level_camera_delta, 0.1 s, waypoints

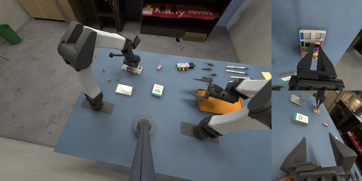R 315 516 299, -76 35 56, 26 -62 74, 75. L -48 598 528, 24 95 20, 37 -28 88, 15. Camera 1426, 0 88 47, 100 0 0

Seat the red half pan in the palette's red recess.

R500500500 L501500499500500500498
